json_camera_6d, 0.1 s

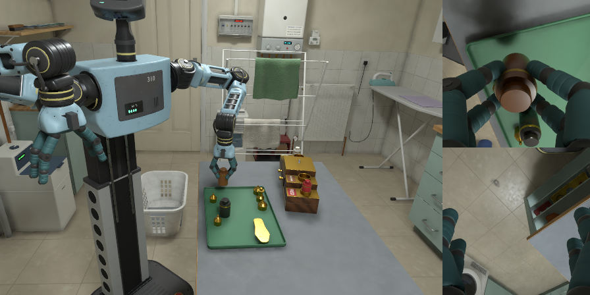R -325 34 665, -4 91 41, 60 -31 73, 112, tips 19 -66 131, 19 66 131, -19 66 131, -19 -66 131. L 8 105 1249, -4 91 41, 99 9 -12, 20, tips 19 18 130, 19 -19 130, -19 -18 130, -19 18 131. Base. Camera 707, 4 -91 -41
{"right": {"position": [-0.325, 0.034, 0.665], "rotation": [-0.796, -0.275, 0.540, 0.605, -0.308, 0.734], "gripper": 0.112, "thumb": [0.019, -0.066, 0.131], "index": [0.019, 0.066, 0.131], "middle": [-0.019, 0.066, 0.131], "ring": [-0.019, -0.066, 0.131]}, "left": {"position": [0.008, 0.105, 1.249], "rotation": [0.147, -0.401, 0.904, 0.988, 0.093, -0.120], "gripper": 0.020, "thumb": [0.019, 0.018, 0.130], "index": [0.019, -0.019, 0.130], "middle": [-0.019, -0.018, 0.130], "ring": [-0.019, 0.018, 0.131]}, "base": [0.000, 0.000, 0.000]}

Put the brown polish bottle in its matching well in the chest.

{"right": {"position": [-0.324, 0.034, 0.665], "rotation": [-0.796, -0.274, 0.540, 0.605, -0.307, 0.735], "gripper": 0.112, "thumb": [0.019, -0.066, 0.131], "index": [0.019, 0.066, 0.131], "middle": [-0.019, 0.066, 0.131], "ring": [-0.019, -0.066, 0.131]}, "left": {"position": [0.073, 0.078, 1.233], "rotation": [0.140, -0.402, 0.905, 0.989, 0.090, -0.114], "gripper": 0.005, "thumb": [0.019, 0.008, 0.127], "index": [0.019, -0.004, 0.125], "middle": [-0.019, -0.003, 0.125], "ring": [-0.019, 0.003, 0.125]}, "base": [0.000, 0.000, 0.000]}
